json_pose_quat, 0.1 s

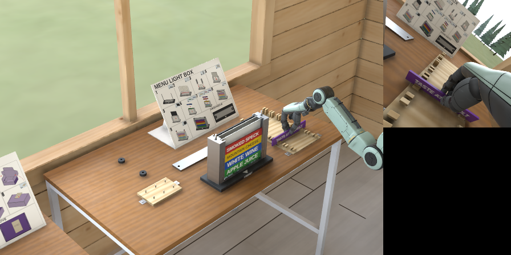R 191 -600 42, 2 -7 -100, 27 -96 7, 1, tips 20 46 148, 31 66 150, 8 66 150, -13 48 74. Base. Camera 1550 1085 1344, -39 -76 -52, -89 46 -1
{"arm": {"position": [0.191, -0.600, 0.042], "rotation": [0.034, 0.990, 0.139, 0.007], "gripper": 0.001, "thumb": [0.020, 0.046, 0.148], "index": [0.031, 0.066, 0.150], "middle": [0.008, 0.066, 0.150], "ring": [-0.013, 0.048, 0.074]}, "base": [0.000, 0.000, 0.000]}

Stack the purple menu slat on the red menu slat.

{"arm": {"position": [0.191, -0.601, 0.060], "gripper": 0.000, "thumb": [0.021, 0.059, 0.144], "index": [0.030, 0.060, 0.147], "middle": [0.007, 0.061, 0.147], "ring": [-0.013, 0.049, 0.071]}}
